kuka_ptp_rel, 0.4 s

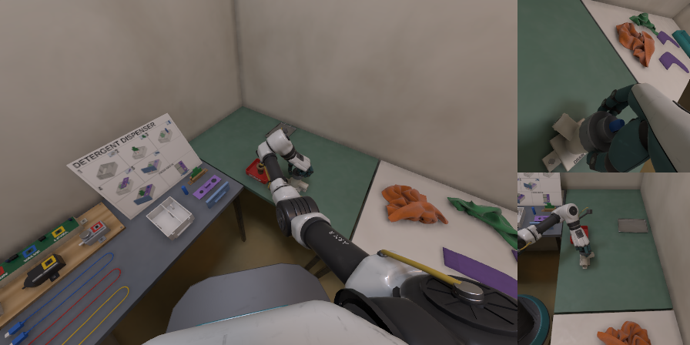R joints 43 -5 47 -39 -101 107, 547 -287 97, 0 -1 -100, -29 -96 1, 52, tips 13 13 124, 24 80 126, 6 80 125, -10 42 56, -22 41 51. Torso joints 421. Base. Camera 71 -16 719, 63 -11 -77, -17 -98 0

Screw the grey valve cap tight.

PTP_REL {A1 -0.10, A2 -0.01, A3 0.21, A4 -0.03, A5 -0.07, A6 -0.06}
GRIP(65.7)
SET_thumb({thumb_x 0.4, thumb_y -5.8, thumb_z 0.0})
SET_index({index_x 0.0, index_y 5.9, index_z 0.5})
SET_middle({middle_x 0.9, middle_y 5.9, middle_z 0.1})
SET_ring({ring_x 0.1, ring_y -0.9, ring_z 6.2})
SET_little({little_x -0.4, little_y -1.3, little_z 4.3})
